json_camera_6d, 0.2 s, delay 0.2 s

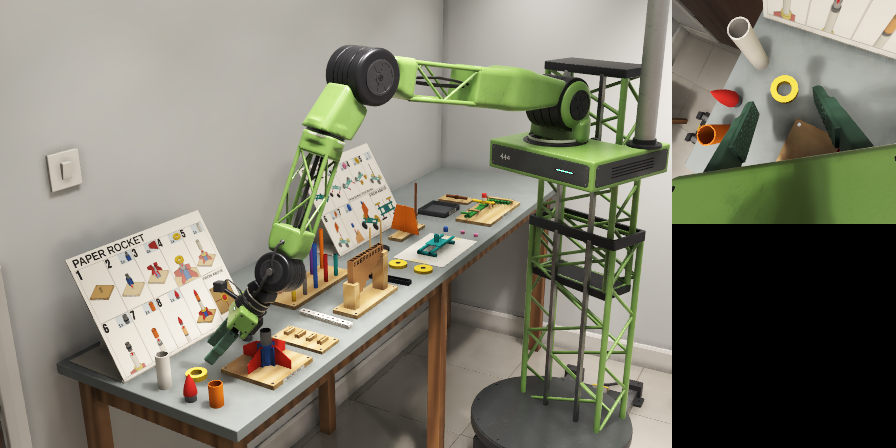R -277 282 1726, -65 73 20, -7 -32 94, 72. Base. Camera 874, -3 -95 -32
{"arm": {"position": [-0.277, 0.282, 1.726], "rotation": [-0.758, -0.598, -0.262, -0.072, -0.323, 0.944], "gripper": 0.072}, "base": [0.000, 0.000, 0.000]}

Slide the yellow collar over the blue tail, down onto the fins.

{"arm": {"position": [-0.286, 0.296, 1.728], "rotation": [-0.748, -0.609, -0.265, -0.076, -0.318, 0.945], "gripper": 0.072}, "base": [0.000, 0.000, 0.000]}
